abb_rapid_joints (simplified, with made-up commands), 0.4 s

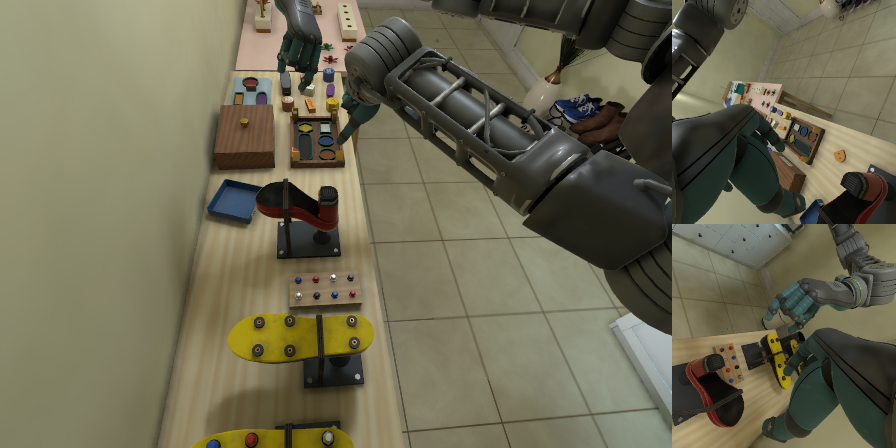R joints 79 49 -60 54 114 -98 -114, 629 -376 449, 35 17 -92, -42 91 0, 39, tips 15 9 124, 16 84 125, 6 43 74, -10 40 67. L joints 90 -8 -88 56 113 -55 -72, 538 -252 416, 33 -20 -92, 51 86 0, 39, tips 15 -10 125, 16 -84 126, 6 -43 75, -10 -40 66. Torso joints 558. Base. Camera 680 250 804, -16 -58 -80, -98 18 6
T_ROB_R: MoveAbsJ [79.3,48.8,-59.6,53.9,113.9,-97.7,-113.7], v10, fine, tool0;
T_ROB_R: g_MoveTo 39.4;
T_ROB_R: Set_thumb [15.3,9.2,124.4];
T_ROB_R: Set_index [15.6,83.8,125.3];
T_ROB_R: Set_middle [6.1,43.4,74.5];
T_ROB_R: Set_ring [-10.0,40.2,66.5];
T_ROB_L: MoveAbsJ [89.8,-8.1,-87.9,55.9,112.7,-55.1,-71.7], v10, fine, tool0;
T_ROB_L: g_MoveTo 39.0;
T_ROB_L: Set_thumb [15.2,-9.6,124.6];
T_ROB_L: Set_index [15.6,-83.9,125.8];
T_ROB_L: Set_middle [5.9,-43.4,74.6];
T_ROB_L: Set_ring [-9.7,-40.4,66.5];
Set_torso [558.4];
Set_base [0.0,0.0,0.0];

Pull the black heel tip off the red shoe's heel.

T_ROB_R: MoveAbsJ [79.1,49.0,-59.6,54.2,114.0,-97.6,-113.6], v150, fine, tool0;
T_ROB_R: g_MoveTo 39.3;
T_ROB_R: Set_thumb [15.3,8.9,124.4];
T_ROB_R: Set_index [15.6,84.0,125.3];
T_ROB_R: Set_middle [6.1,43.4,74.6];
T_ROB_R: Set_ring [-10.0,40.2,66.6];
T_ROB_L: MoveAbsJ [89.9,-8.1,-88.0,56.1,112.7,-55.1,-71.5], v100, fine, tool0;
T_ROB_L: g_MoveTo 38.7;
T_ROB_L: Set_thumb [15.3,-9.7,124.9];
T_ROB_L: Set_index [15.6,-84.0,125.8];
T_ROB_L: Set_middle [5.9,-43.5,74.7];
T_ROB_L: Set_ring [-9.7,-40.4,66.6];
Set_base [-10.3,-110.1,9.3];
